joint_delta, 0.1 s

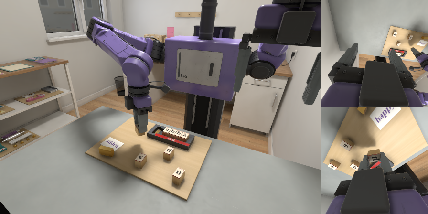R joints 118 31 65 106 -43 -89 130, 461 -86 92, 0 0 -100, -59 -81 0, 35. L joints 153 13 18 67 16 -110 46, 554 252 327, 0 0 -100, 0 -100 0, 94. Torso joints 651. Camera 889 216 436, -79 -41 -46, -47 88 1

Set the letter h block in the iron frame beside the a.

R460514552531485462277490
